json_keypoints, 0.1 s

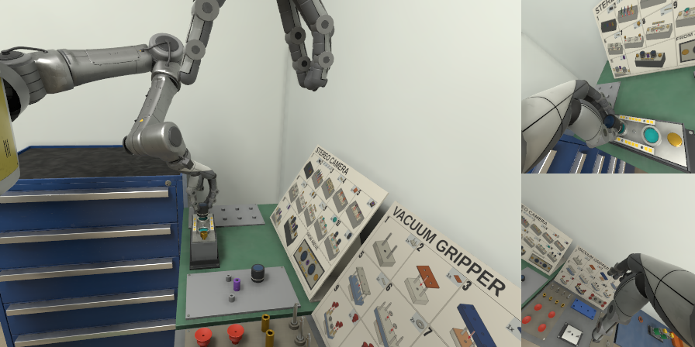R 569 -336 498, 0 0 -100, 100 0 0, 104, tips 9 -10 133, 25 112 135, 7 113 135, -11 113 131. L 527 192 117, 0 0 -100, -77 -64 0, 24, tips 15 -30 134, 26 -70 135, 7 -71 135, -12 -46 60. Base. Camera 516 -672 509, 19 93 -32, 98 -19 4
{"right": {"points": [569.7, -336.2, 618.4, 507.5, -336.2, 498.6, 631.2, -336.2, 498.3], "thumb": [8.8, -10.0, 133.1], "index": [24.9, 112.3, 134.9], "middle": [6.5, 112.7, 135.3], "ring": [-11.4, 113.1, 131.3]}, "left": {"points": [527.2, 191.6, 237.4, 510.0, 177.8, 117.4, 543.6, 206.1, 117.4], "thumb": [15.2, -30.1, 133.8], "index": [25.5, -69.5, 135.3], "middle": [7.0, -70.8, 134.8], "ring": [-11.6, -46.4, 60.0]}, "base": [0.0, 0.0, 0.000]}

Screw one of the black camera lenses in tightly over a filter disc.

{"right": {"points": [570.0, -336.2, 618.3, 507.8, -336.2, 498.5, 631.5, -336.2, 498.1]}, "left": {"points": [527.5, 191.5, 233.7, 516.0, 182.5, 113.7, 538.2, 201.2, 113.7], "thumb": [15.2, -49.0, 128.8], "index": [23.9, -59.7, 132.4], "middle": [6.7, -62.1, 131.2], "ring": [-11.6, -46.4, 59.9]}}
